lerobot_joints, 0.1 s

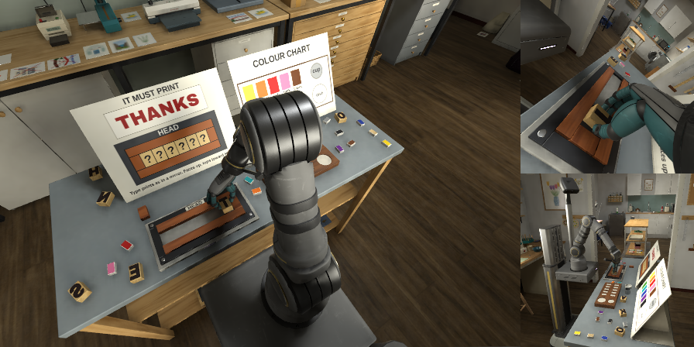R joints 2 20 -11 122 45 63 -128, 357 38 53, -13 1 -99, 3 100 0, 27, tips 12 18 104, 18 57 105, 3 58 105. Torso joints 523. Base. Camera 3 122 666, 51 -30 -80, -50 -86 0
{"j1.pos": 1.5, "j2.pos": 19.6, "j3.pos": -11.2, "j4.pos": 122.2, "j5.pos": 44.7, "j6.pos": 62.9, "j7.pos": -128.1, "grip.pos": 33, "thumb_x.pos": 12.2, "thumb_y.pos": 18.5, "thumb_z.pos": 104.2, "index_x.pos": 17.8, "index_y.pos": 57.2, "index_z.pos": 105.3, "middle_x.pos": 3.2, "middle_y.pos": 58.1, "middle_z.pos": 105.0, "t1.pos": 522.7, "forward.pos": 0.0, "left.pos": 0.0, "turn_left.pos": 0.0}

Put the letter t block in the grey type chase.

{"j1.pos": 1.8, "j2.pos": 20.3, "j3.pos": -11.0, "j4.pos": 122.3, "j5.pos": 45.5, "j6.pos": 62.1, "j7.pos": -129.4, "grip.pos": 15, "thumb_x.pos": 13.0, "thumb_y.pos": 24.6, "thumb_z.pos": 103.1, "index_x.pos": 17.5, "index_y.pos": 52.7, "index_z.pos": 104.4, "middle_x.pos": 3.8, "middle_y.pos": 56.9, "middle_z.pos": 105.4, "t1.pos": 522.7, "forward.pos": 0.0, "left.pos": 0.1, "turn_left.pos": 0.0}
